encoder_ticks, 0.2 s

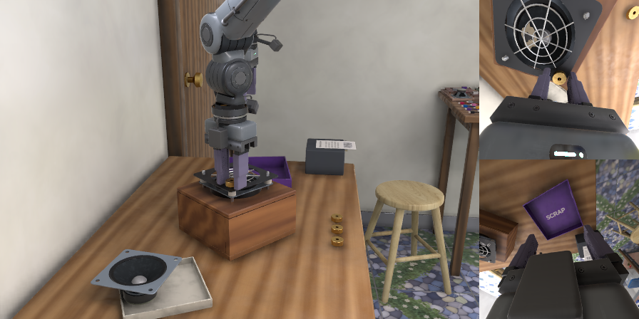R joints 85 9 -105 67 -73 1 149, 548 -58 244, 0 0 -100, 0 -100 0, 94. L joints 84 47 -122 87 -53 -2 -165, 476 344 152, 0 0 -100, -91 42 0, 35. Torso joints 610. Base. Camera 219 1211 508, 25 -91 -33, -97 -26 -2
3011,2155,852,2811,1216,2062,3739,94,3005,2580,655,3035,1445,2026,175,35,610,0,0,2048

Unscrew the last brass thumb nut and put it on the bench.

3011,2154,852,2811,1216,2062,3739,94,3015,2577,639,3036,1453,2032,88,0,609,0,0,2048
